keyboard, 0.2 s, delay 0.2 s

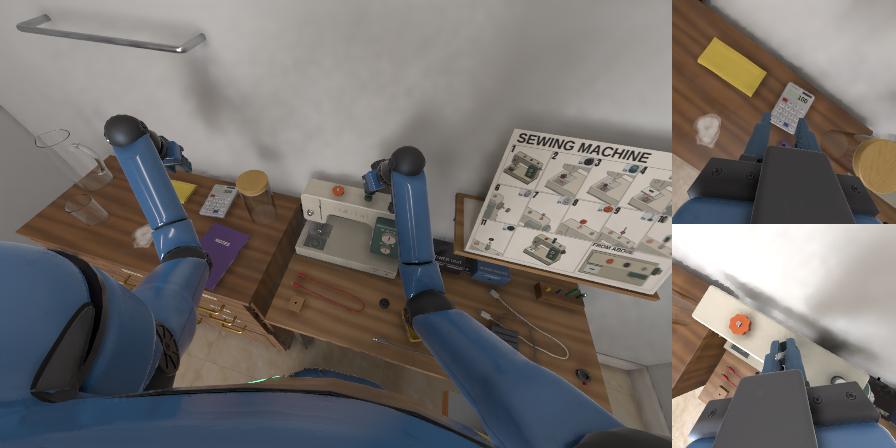R 104 564 550, -23 83 51, 92 1 40, 9. L -471 528 595, -9 87 49, 98 0 18, 36. Base. Camera 886, 0 81 59, 100 0 0

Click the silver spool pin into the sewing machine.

R> a1 f4 s1 x9
